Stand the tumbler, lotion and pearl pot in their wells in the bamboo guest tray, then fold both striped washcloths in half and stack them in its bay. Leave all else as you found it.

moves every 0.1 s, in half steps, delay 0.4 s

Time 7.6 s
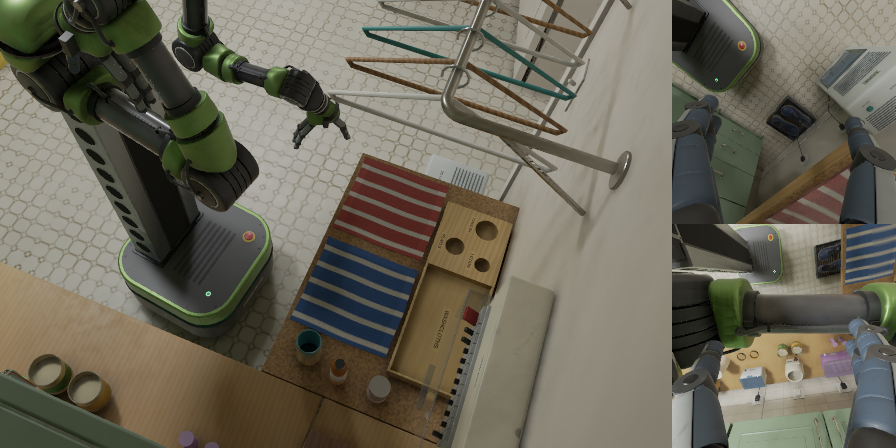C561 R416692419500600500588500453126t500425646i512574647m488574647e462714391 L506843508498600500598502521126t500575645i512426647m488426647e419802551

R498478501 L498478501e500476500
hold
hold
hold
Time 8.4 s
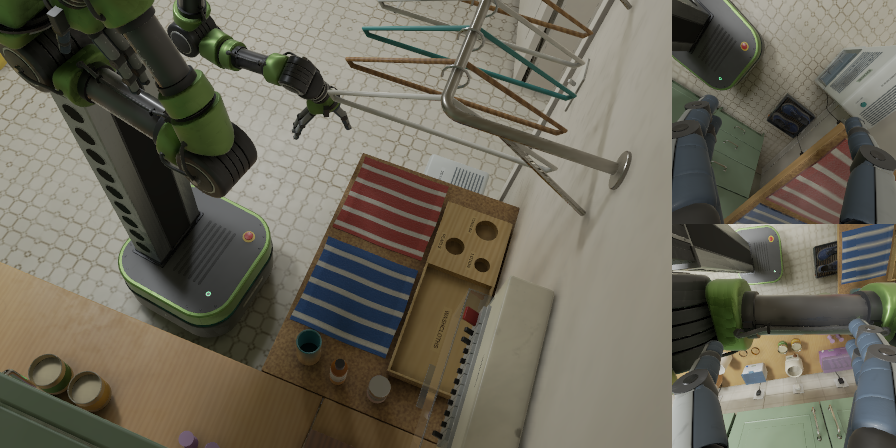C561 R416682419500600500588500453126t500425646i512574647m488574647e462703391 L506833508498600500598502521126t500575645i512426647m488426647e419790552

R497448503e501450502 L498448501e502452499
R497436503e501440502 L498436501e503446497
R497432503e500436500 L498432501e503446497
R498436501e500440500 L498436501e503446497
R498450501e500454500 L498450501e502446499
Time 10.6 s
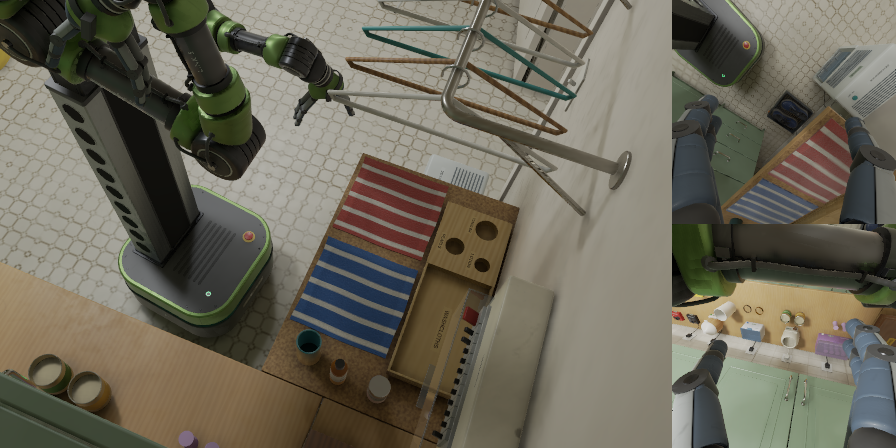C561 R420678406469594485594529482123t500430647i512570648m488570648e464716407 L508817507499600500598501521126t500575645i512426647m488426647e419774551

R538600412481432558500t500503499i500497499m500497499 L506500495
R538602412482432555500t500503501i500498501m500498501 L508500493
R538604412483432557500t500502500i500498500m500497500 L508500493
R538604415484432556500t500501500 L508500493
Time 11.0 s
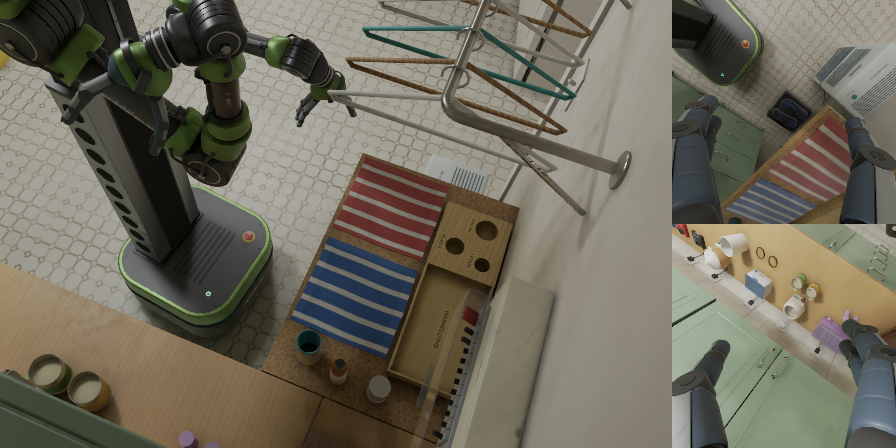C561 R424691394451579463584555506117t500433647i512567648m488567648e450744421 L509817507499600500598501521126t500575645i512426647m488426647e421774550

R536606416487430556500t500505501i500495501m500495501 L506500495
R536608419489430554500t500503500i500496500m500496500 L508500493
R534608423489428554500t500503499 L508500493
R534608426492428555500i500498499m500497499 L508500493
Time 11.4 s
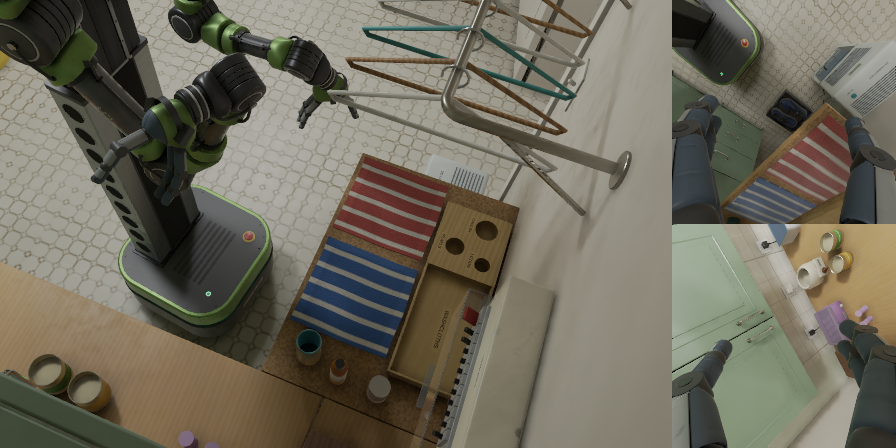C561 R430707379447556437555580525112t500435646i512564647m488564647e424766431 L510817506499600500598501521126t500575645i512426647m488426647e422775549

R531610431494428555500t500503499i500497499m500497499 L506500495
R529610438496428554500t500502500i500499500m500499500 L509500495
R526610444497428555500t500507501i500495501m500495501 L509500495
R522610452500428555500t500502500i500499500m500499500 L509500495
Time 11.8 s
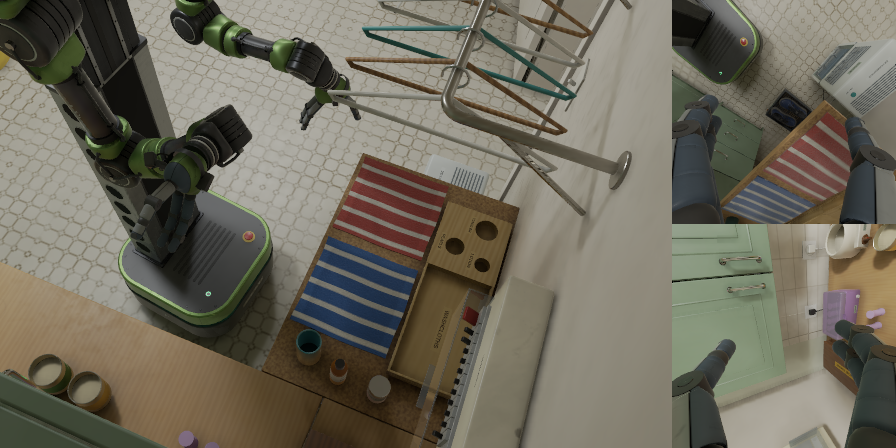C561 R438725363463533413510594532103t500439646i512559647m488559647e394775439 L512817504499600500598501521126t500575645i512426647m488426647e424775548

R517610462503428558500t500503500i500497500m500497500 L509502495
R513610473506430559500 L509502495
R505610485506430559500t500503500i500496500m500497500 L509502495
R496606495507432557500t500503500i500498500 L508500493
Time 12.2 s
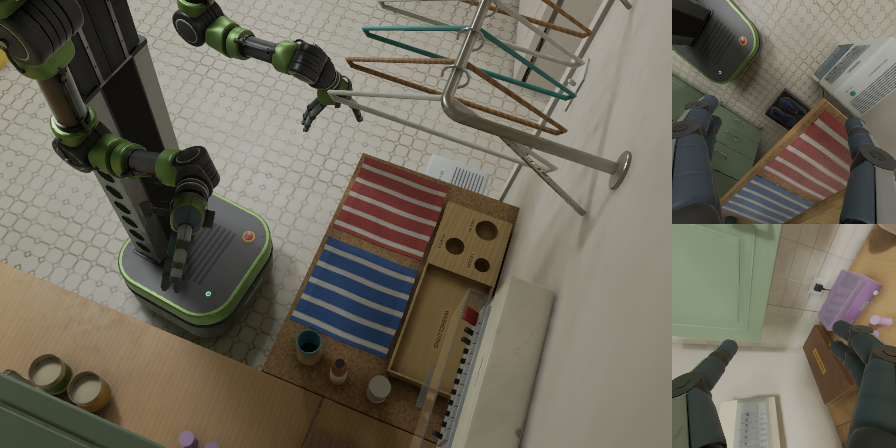C561 R444743351492523403468592525097t500442646i512557647m488556647e372775449 L513817503499600500598501521126t500575645i512426647m488426647e426775547

R487608509510432560500i500498500 L508500493
R477608522511434562500t500503500i500498500m500498500 L508500493
R467608539511434562500t500507500i500494500m500494500 L509500495
R459606554511434562500t500502500i500499500m500499500 L509500495
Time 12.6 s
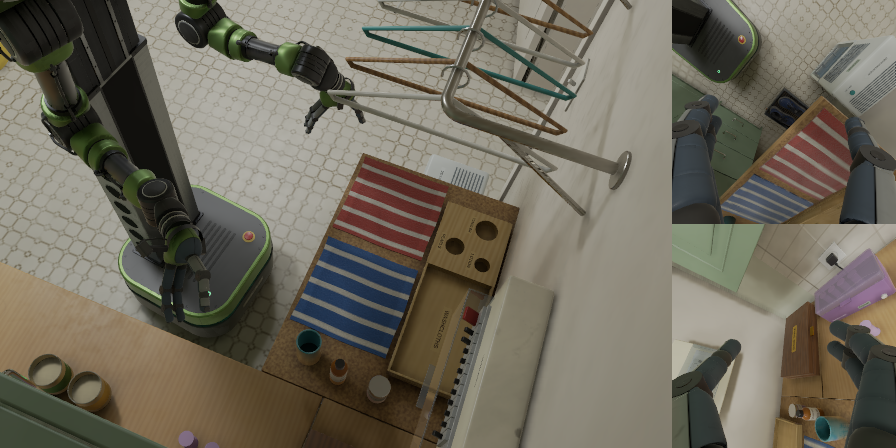C561 R447761346521527406434575507091t500445646i512554647m488553647e366772462 L515818502499600500598501521126t500575645i512426647m488426647e427775546

R448604568511434562500t500498500 L509500495
R442602579509434563500 L508500493
R435600590510432560500 L508500493
R433596594511432559500 L508500493
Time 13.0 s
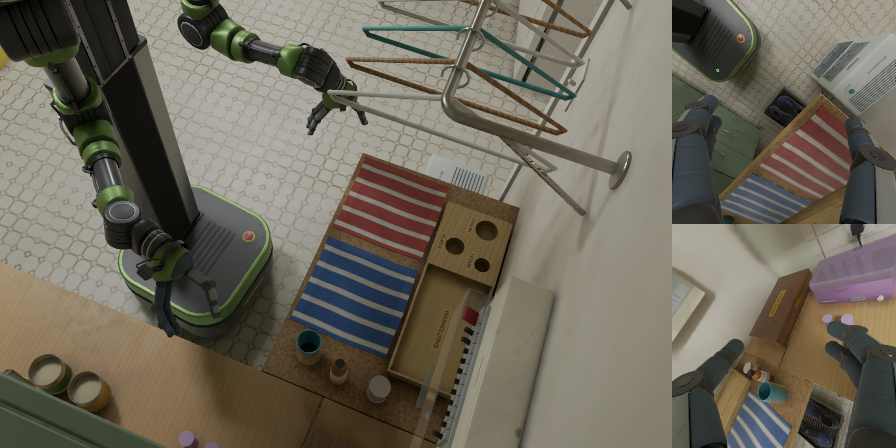C561 R445779348542542420415549481084t500450646i512551647m488550647e372772468 L517818501499600500598501521126t500575645i512426647m488426647e429775545

R434588591512438553500 L507500496
R440576581511444546500 L506500498498500501500
R453556562509456535500 L503500497
R467538544507468526500 L502500499
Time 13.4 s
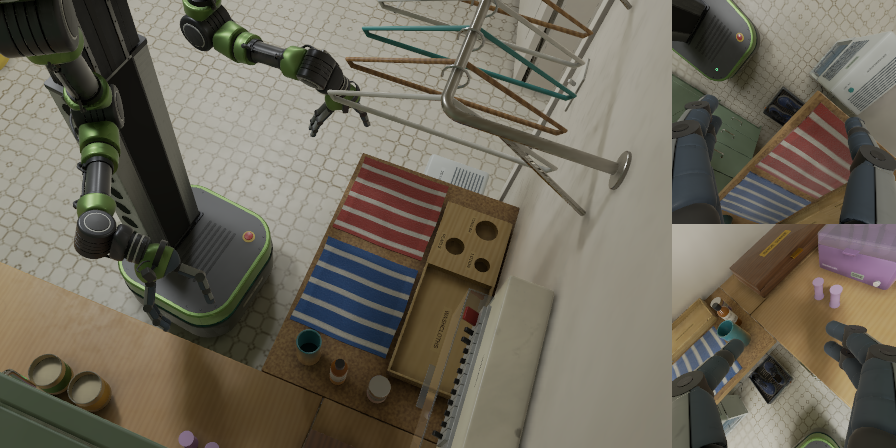C561 R437796361550562440415520451085t500448646i512551647m488550647e378772470 L518818500499600500598501521126t500575645i512426647m488426647e431776544

R481520527
R490510513 L500498500
hold
hold
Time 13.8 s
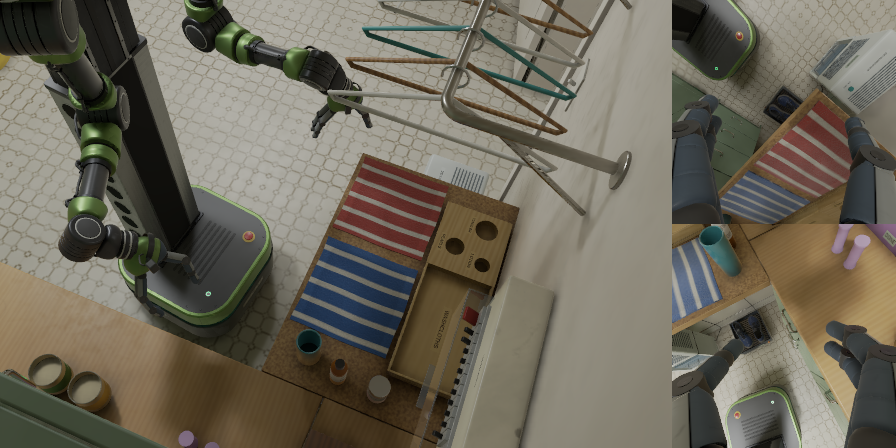C561 R427810375548578459432503426086t500448646i512551647m488550647e381772470 L520819499498600499598502521126t500575645i512426647m488426647e432776543

hold
hold
hold
R498498501
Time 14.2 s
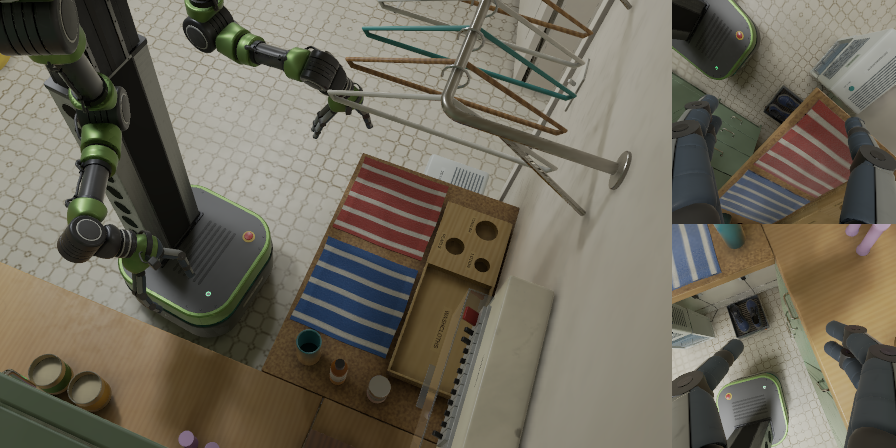C561 R425813378545582464438500421086t500448646i512551647m488550647e381772470 L520818499498600499598502521126t500575645i512426647m488426647e432776542

L497498503
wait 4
B506499503
B516496508
B528493514
B538490519
B547489524
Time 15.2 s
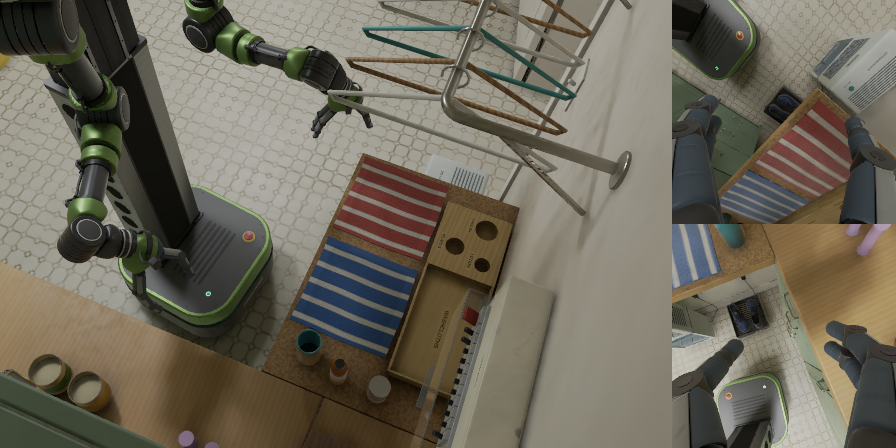C561 R425813378545582464438500421086t500448646i512551647m488550647e381772470 L520818499498600499598502521126t500575645i512426647m488426647e432776543

B554488527
R502500499 B557487528
B558487529
B555488528
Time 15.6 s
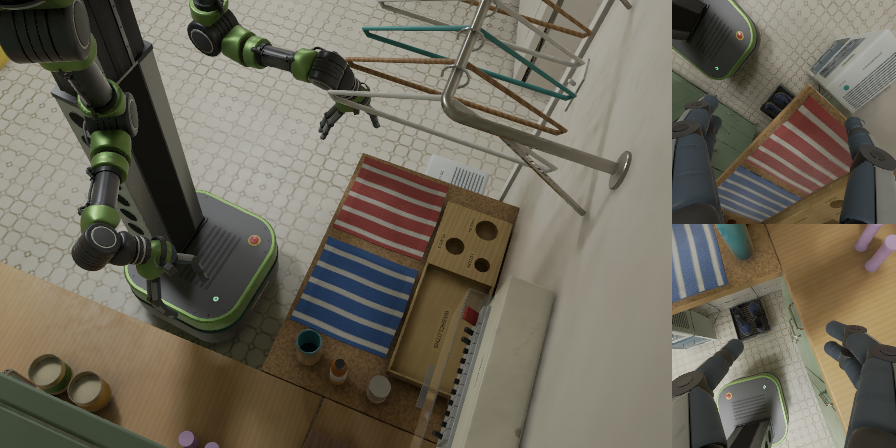C561 R436812373547581466441500419086t500448646i512551647m488550647e390772462 L527818498499600499597502524126t500575645i512426647m488426647e439776537

B551489526
B545489523
B537491519
B526494513
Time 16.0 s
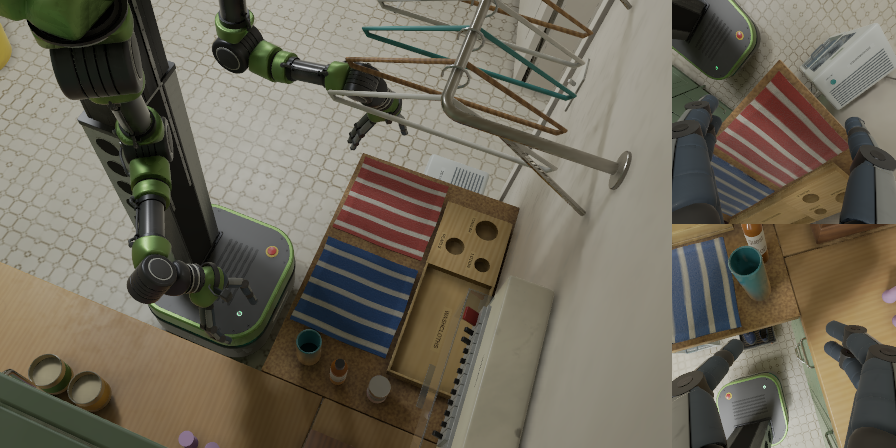C561 R466813360549582470448500415086t500448646i512551647m488550647e412772447 L547818492498600499595502532126t500575645i512426647m488426647e454776525

B514497507
hold
hold
hold
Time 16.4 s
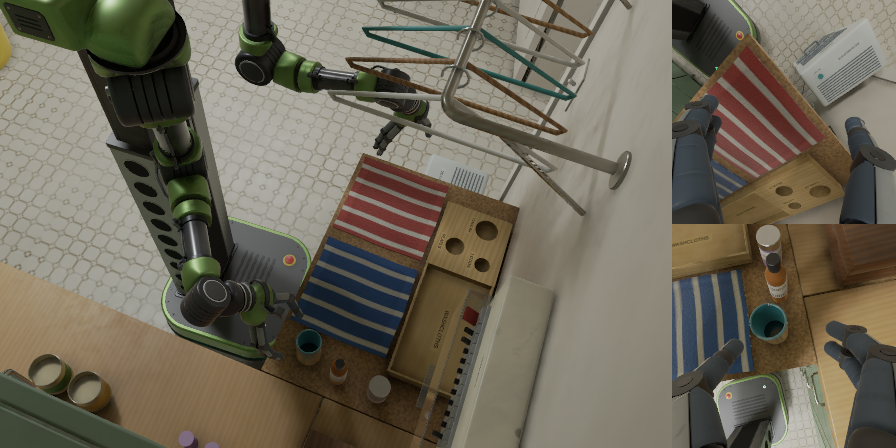C561 R491813353551582474454500411086t500448646i512551647m488550647e431772435 L562819489498600499592502539126t500575645i512426647m488426647e467776516

L500500500
hold
hold
hold
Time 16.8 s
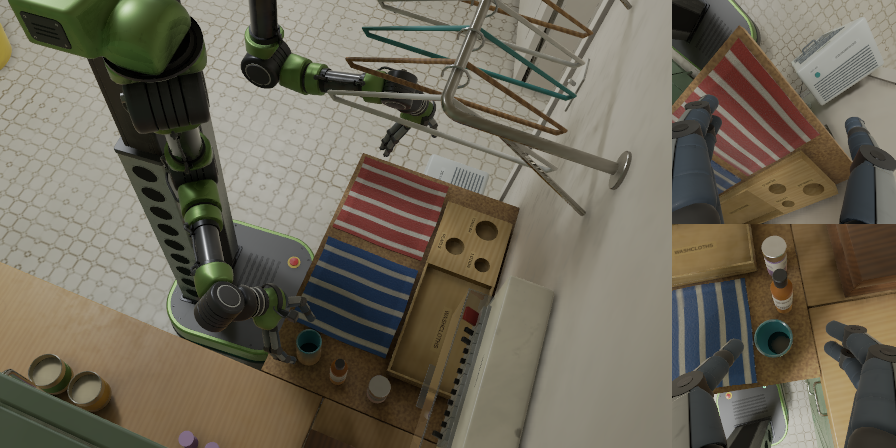C561 R496813352551582474455500411086t500448646i512551647m488550647e435772434 L565818489498600499592502540126t500575645i512426647m488426647e469776515

hold
hold
hold
hold
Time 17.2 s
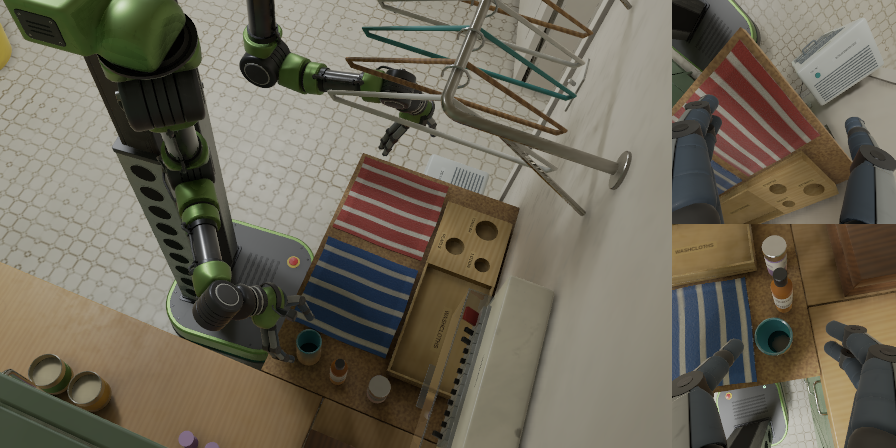C561 R495813352551582474455500411086t500448646i512551647m488550647e434772433 L565818490498600499592502540126t500575645i512426647m488426647e470776515

hold
hold
R504506505t500501500m500499500
R508516509t500505500i500497500m500497500
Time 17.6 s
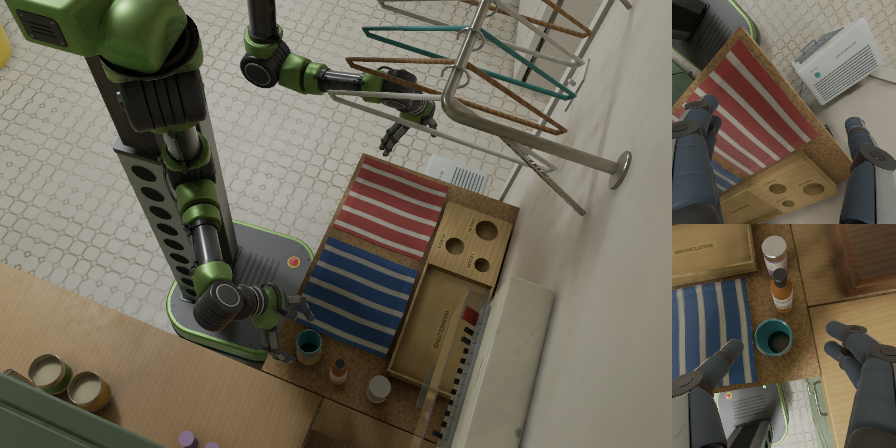C561 R495813352551582474455500411086t500448646i512551647m488550647e435772433 L564818490498600499592502540126t500575645i512426647m488426647e470776515

R513536515t500504500i500496500m500496500
R519554516t500504500i500496500m500495500
R518572511t500500499i500500499m500499500
R515580505t500504500i500497500m500497500
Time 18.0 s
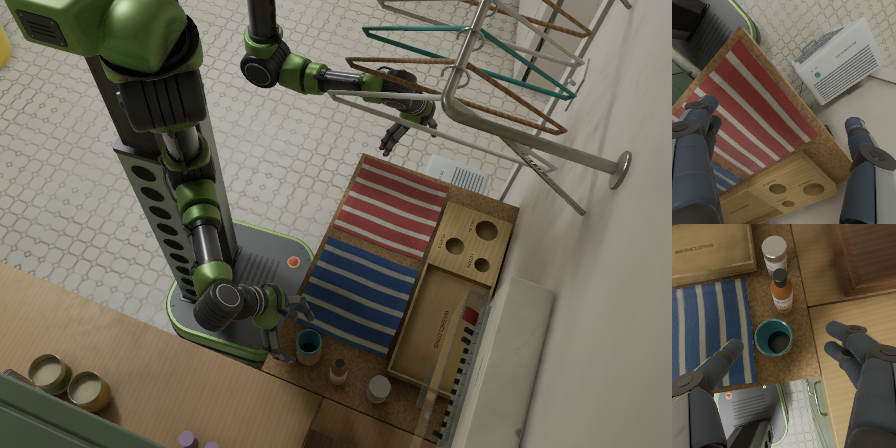C561 R496813352551582474455500411086t500448646i512551647m488550647e435772433 L565818489498600499592502540126t500575645i512426647m488426647e470776515

R511578498t500502500m500499500
R509568498t500504500i500497500m500497500
R506548498t500503500i500497500m500497500
R503532500t500511500i500489500m500489500
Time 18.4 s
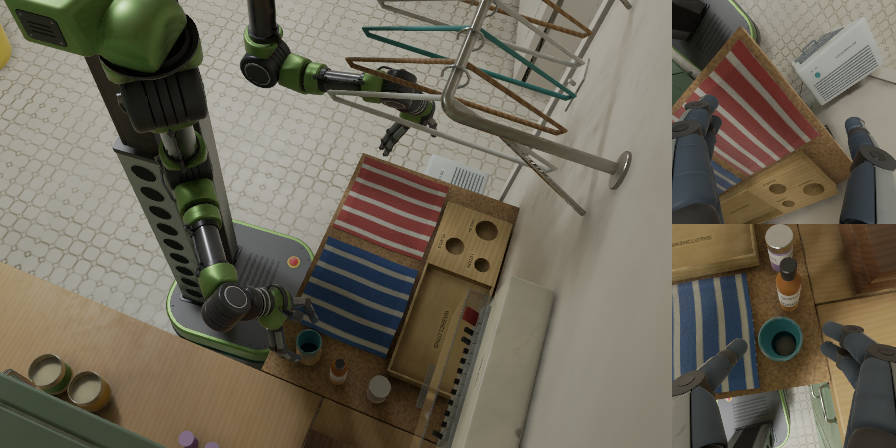C561 R499821354551582474455500411077t500452646i512547647m488546647e433772434 L565818490498600499592502540126t500575645i512426647m488426647e470776515

Rt500512500i500488500m500488500
Rt500510500i500488500m500489500
Rt500502500i500499500m500499500
Rt500504499i500499499m500498499
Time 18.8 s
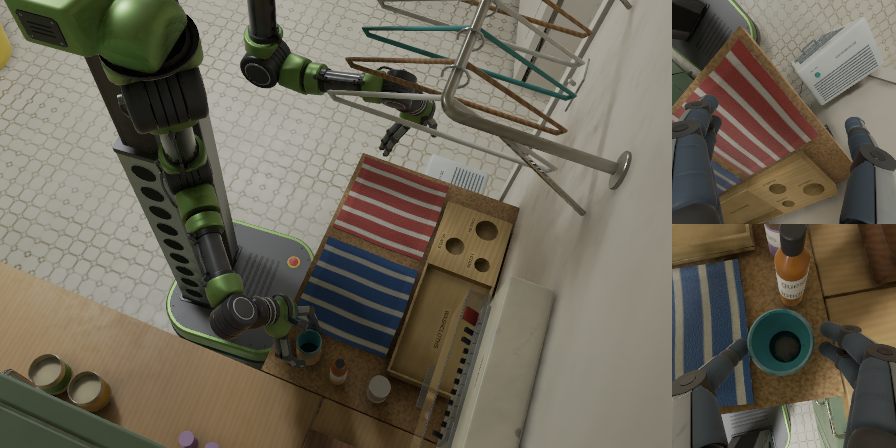C561 R501833354551582474455500411072t500456645i512545647m488544647e433772431 L565818489498600499592502540126t500575645i512426647m488426647e470776515

R497500500t500509498i500497499m500495499
R497498500i500495499
R498492501t500511498i500491499m500490499
R503484503m500489498
R520468511
R540456521
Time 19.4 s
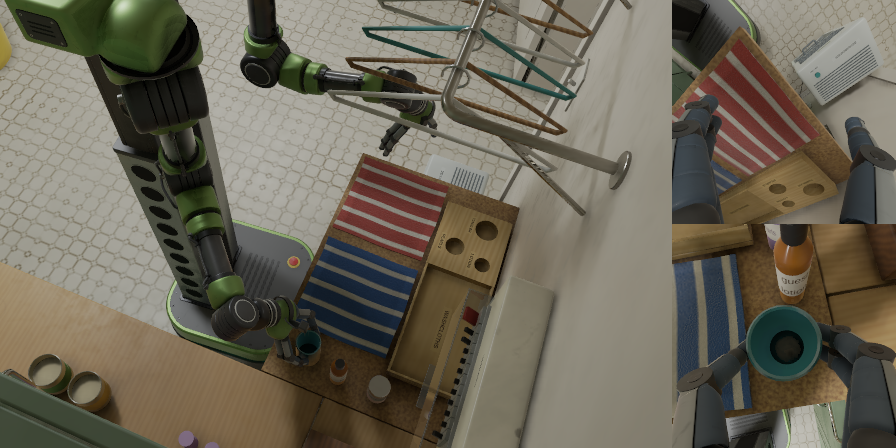C561 R501835354551582474455500411053t500465645i512535646m488535647e433772431 L565818489498600499592502540126t500575645i512426647m488426647e470776515

R568450539
R589452555500502500500
R606460568
R612468575500502500500
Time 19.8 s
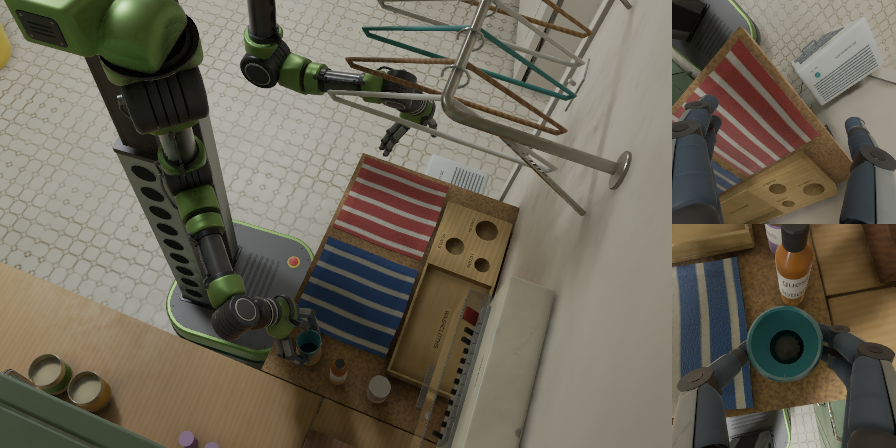C561 R502833354551582474455500411051t500466645i512534646m488535647e432772431 L565818489498600499592502540126t500575645i512426647m488426647e470776515

R616476580502502499500
R617482584502502499500
R617486587502502499500
R615486588500502497500
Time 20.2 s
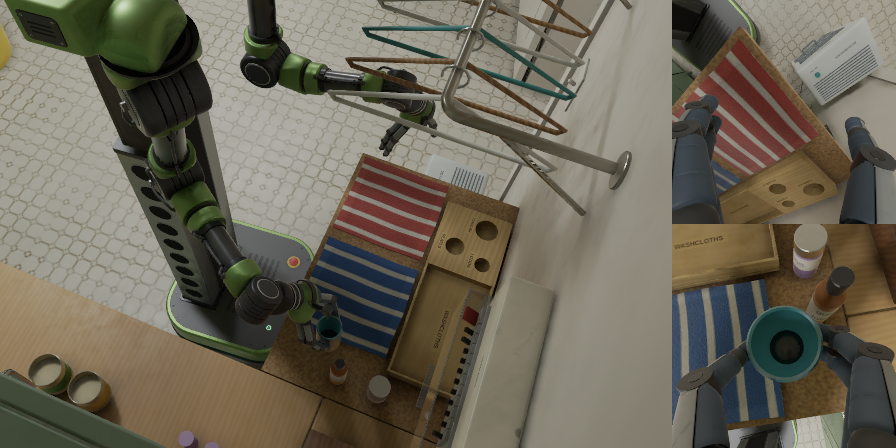C561 R513826360550582474454499411051t500466645i512534646m488535647e426772428 L565818489498600499592502540126t500575645i512426647m488426647e470776515

R614488589500504497500
R612488591
R612488591500502500500
R612488591500502500500
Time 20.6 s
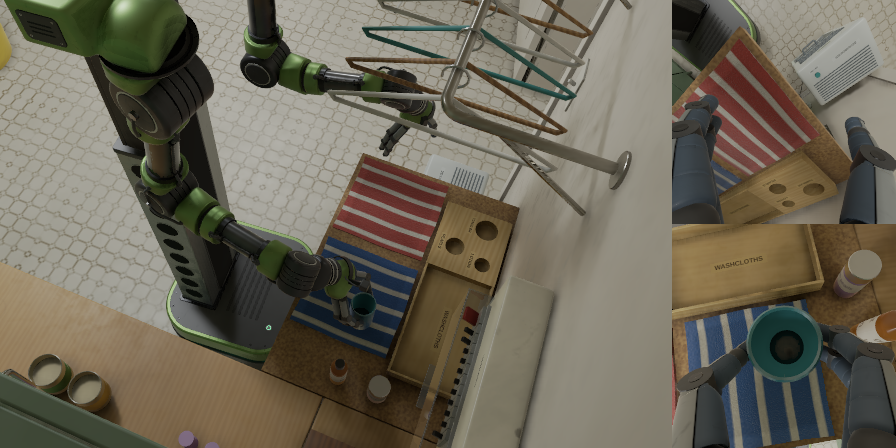C561 R534823374549583473453499412051t500466645i512534646m488535647e424773418 L565818489498600499592502540126t500575645i512426647m488426647e470776515

R612490591
R612490591502502499500
R612490591502502499500
R611490589500502500500
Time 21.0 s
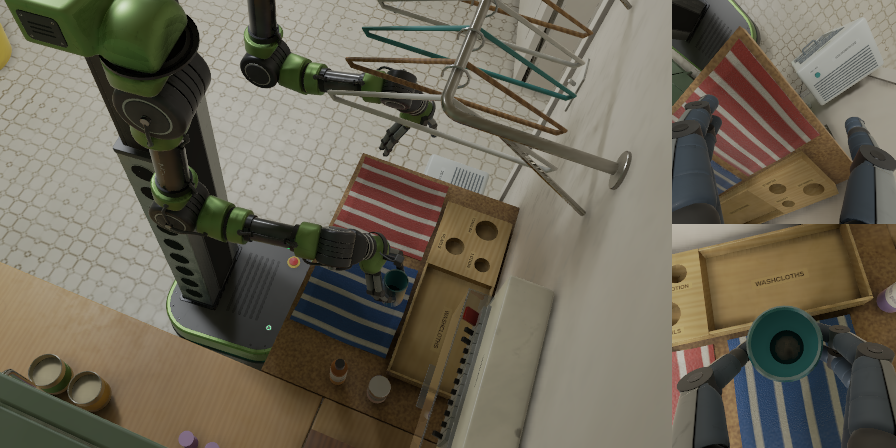C561 R553821389549582472451499413051t500466645i512534646m488535646e433775410 L565818489498600499592502540126t500575645i512426647m488426647e470776515

R611490589500502500500
R611492589500502500500
R613494588500502500500
R613496588502502499500
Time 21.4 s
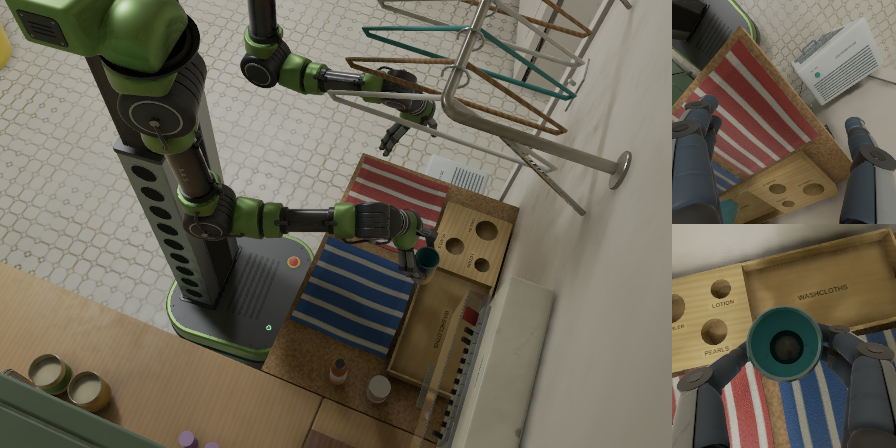C561 R569820402548583471450499413051t500466645i512534646m488535647e449776407 L565818489498600499592502540126t500575645i512426647m488426647e470776515

R613502585502502499500
R609508583502502499500
R598514574
R582520561
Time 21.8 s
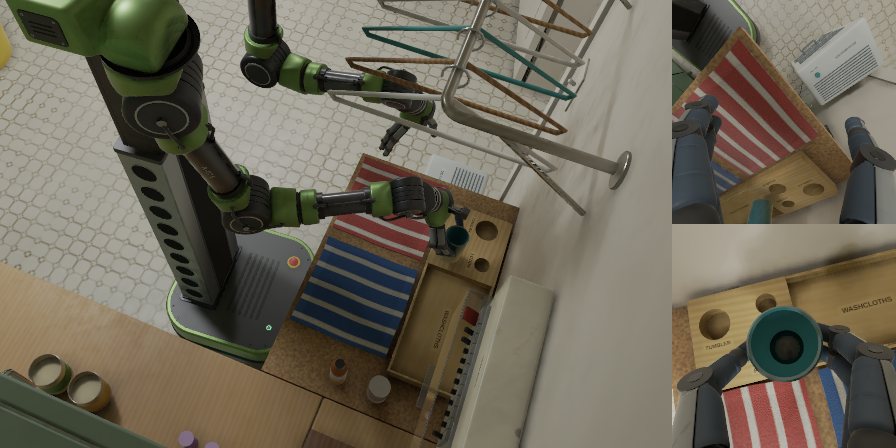C561 R590819418547583470448498414051t500466645i512534646m488535647e469772410 L565818490498600499592502540126t500575645i512426647m488426647e470776515

R554520541500500500500
R528516523
R509508508
R501502502
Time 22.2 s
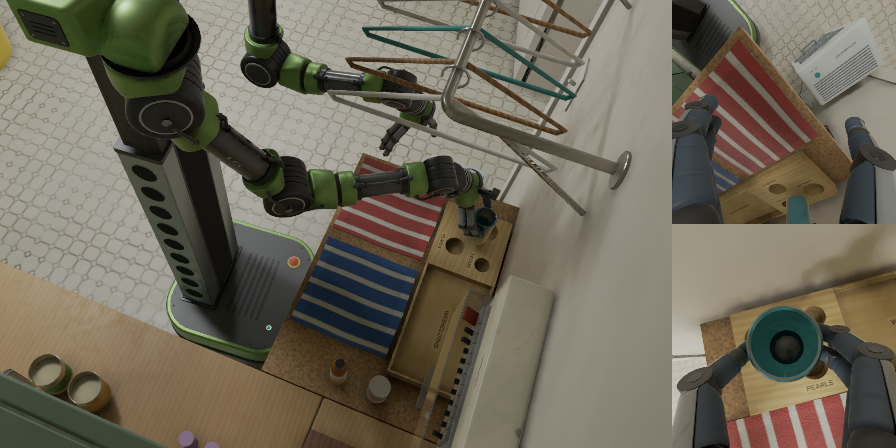C561 R607820430547583469447499415051t500466645i512534646m488535647e489763417 L565818490498600499592502540126t500575645i512426647m488426647e470776515

hold
hold
hold
hold
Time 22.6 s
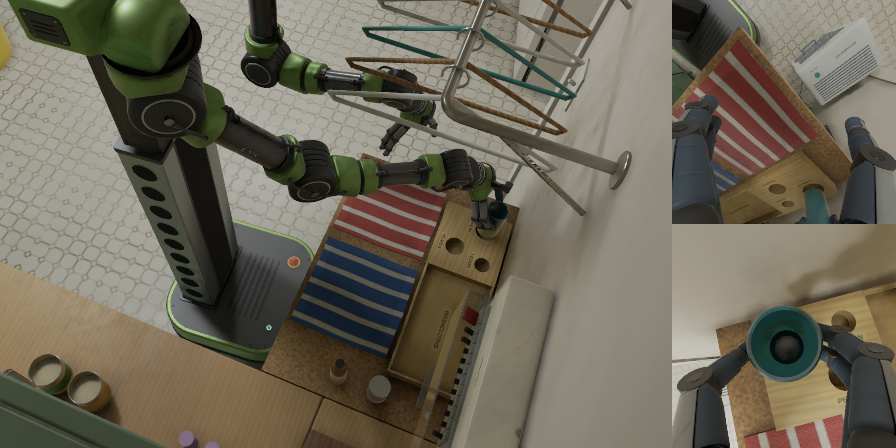C561 R617824437547583469447498415051t500466645i512534646m488535647e499756421 L565818490498600499592502540126t500575645i512426647m488426647e470776515

hold
hold
R496496498
hold
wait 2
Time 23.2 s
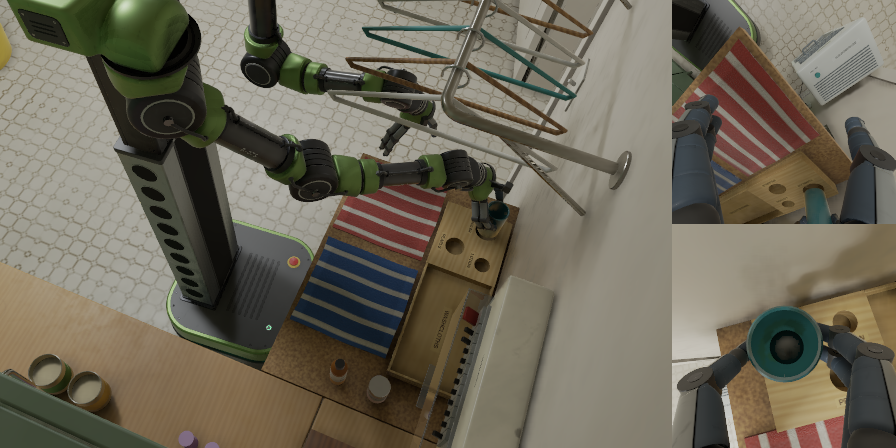C561 R617824437547583469447498415051t500466645i512534646m488535647e499755421 L565818490498600499592502540126t500575645i512426647m488426647e470776515

R497500500
R497504500
R497508500500500497500
R499510498
R497512500
R497512500
R497510500
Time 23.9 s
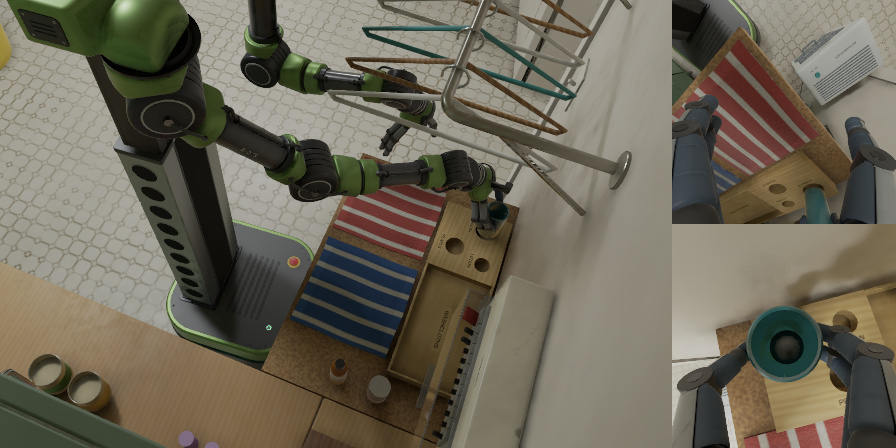C561 R617825437547583469447498415051t500466645i512534646m488535646e499755421 L565818490498600499592502540126t500575645i512426647m488426647e470776515

R497512500
R497512500
R497512500
R497512500
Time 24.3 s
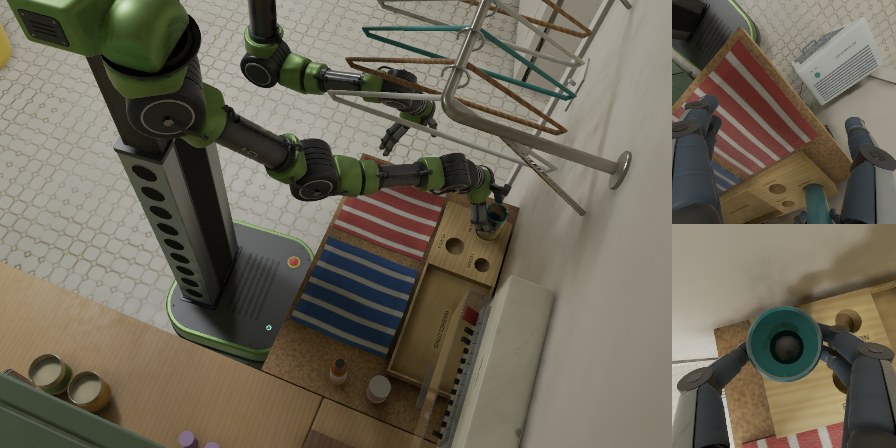C561 R617827437548582469447499415051t500466645i512534646m488535647e500755421 L565818490498600499592502540126t500575645i512426647m488426647e470776515

R497512500
R496512498
R496512498
hold
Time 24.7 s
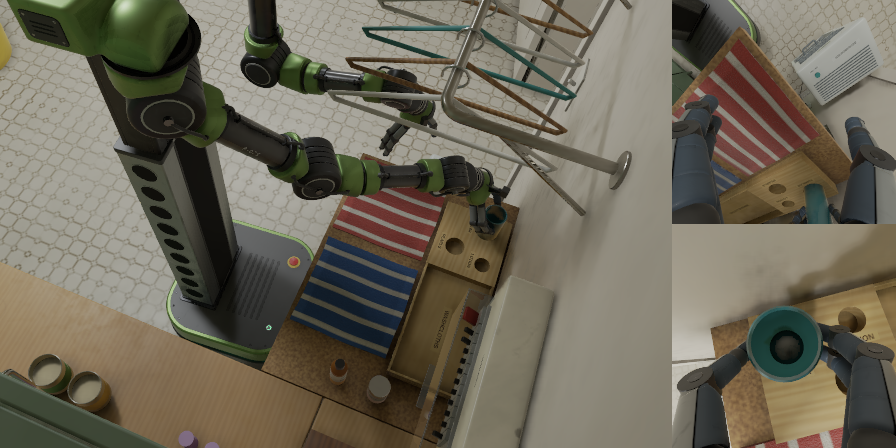C561 R617829437548582469447499415051t500466645i512534646m488535646e501754421 L565818490498600499592502540126t500575645i512426647m488426647e470776515

hold
hold
hold
hold
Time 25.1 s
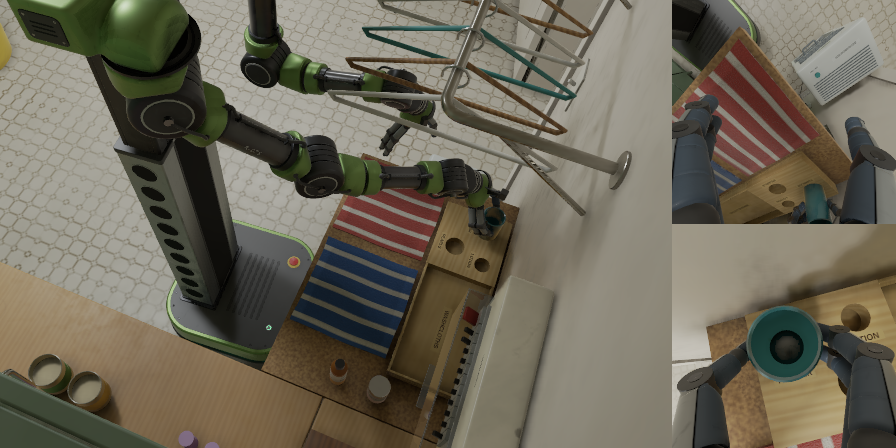C561 R617832437548582469447499415051t500466645i512534646m488535647e502753421 L565818490498600499592502540126t500575645i512426647m488426647e470776515

hold
R496500498
hold
hold
R497496500
R496496498
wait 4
R497498500t500509499i500493499m500491499
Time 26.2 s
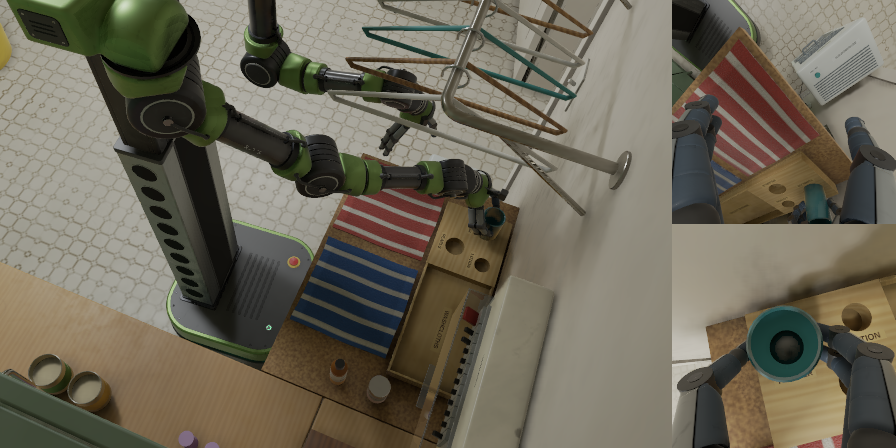C561 R617832437548582469447499415051t500466645i512534646m488535646e503752421 L565818490498600499592502540126t500575645i512426647m488426647e470776515

Rt500504500i500497500m500496500
Rt500499500i500501500m500501500
Rt500498500i500502500m500502500
Rt500497500i500503500m500503500
Rt500496500i500504500m500504500
Rt500492500i500507500m500507500
Rm500505500
hold
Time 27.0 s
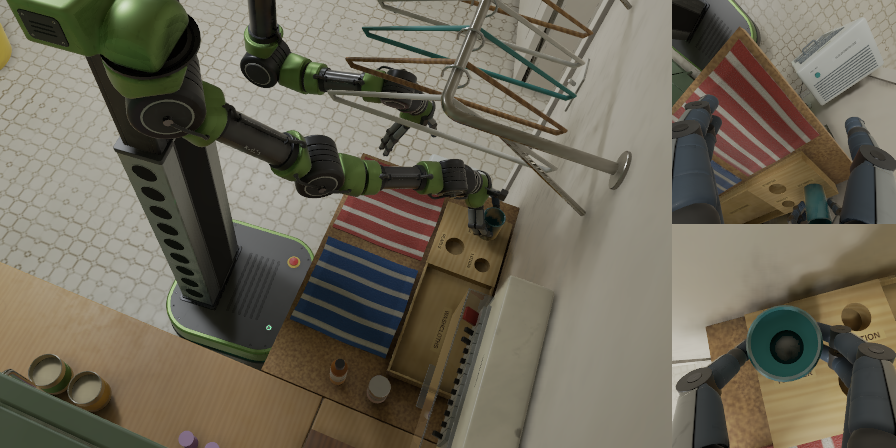C561 R617832437548582469447499415054t500464645i512535647m488536647e502753421 L565818490498600499592502540126t500575645i512426647m488426647e470776515

hold
Rt500498500i500502500m500502500
R494492500
R493484501t500498500i500502500m500503500
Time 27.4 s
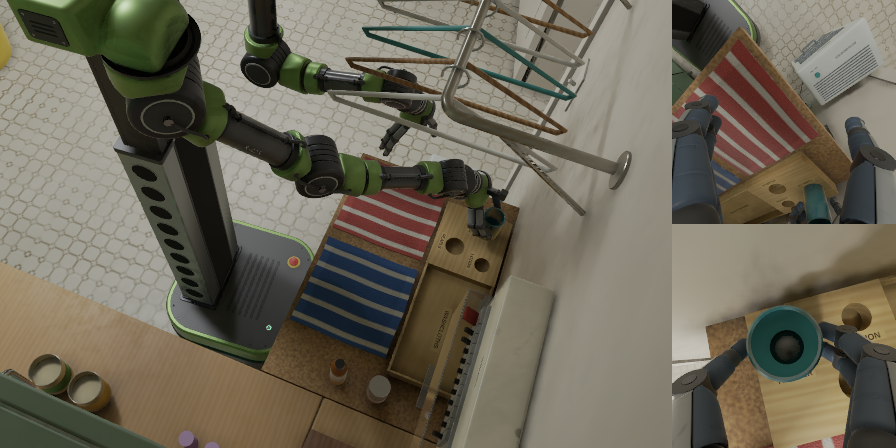C561 R617832437548582469447499415067t500458645i512541647m488542647e502753421 L565818490498600499592502540126t500575645i512426647m488426647e470776515

R489466502t500497500i500503500m500503500
R484450503t500498500
R467432499t500498500i500503500m500502500
R452420491
R430420471i500501500
R414428450
